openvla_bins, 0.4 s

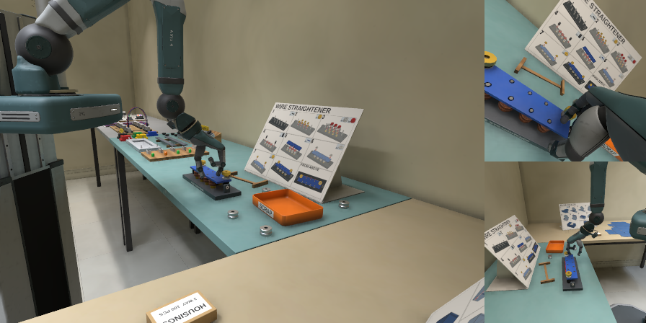R -93 35 946, 0 97 24, 94 -8 32, 22, tips 15 19 124, 16 67 125, 6 43 74. Base. Camera 331, 0 -97 -24

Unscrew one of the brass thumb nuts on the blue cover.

136 131 119 128 135 129 68 128 128 128 127 133 128 128 128 128 128 128 128
